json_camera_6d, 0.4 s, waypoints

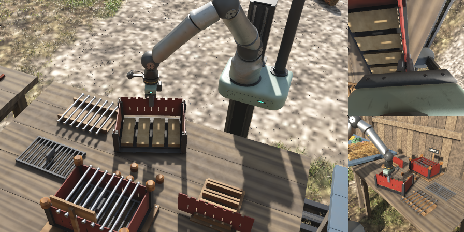R -100 -58 1630, -3 73 68, -1 -68 73, 3. Base. Camera 1189, 3 -73 -68
{"arm": {"position": [-0.100, -0.058, 1.630], "rotation": [-1.000, -0.019, -0.025, -0.006, -0.681, 0.732], "gripper": 0.003}, "base": [0.000, 0.000, 0.000]}

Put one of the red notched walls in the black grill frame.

{"arm": {"position": [-0.101, -0.042, 1.645], "rotation": [-1.000, -0.018, -0.024, -0.005, -0.681, 0.733], "gripper": 0.000}, "base": [0.000, 0.000, 0.000]}
